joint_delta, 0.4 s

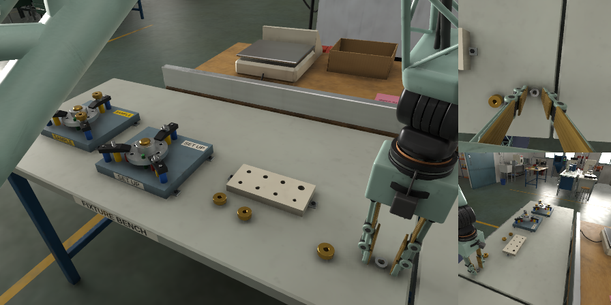R joints 19 47 103 0 31 -15, 771 -248 26, 0 0 -100, -6 -100 0, 41. Torso joints 159. Base. Camera 287 -204 579, 69 43 -58, 50 -86 -5

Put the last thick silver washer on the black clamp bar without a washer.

R500500500500500500473 B500500500
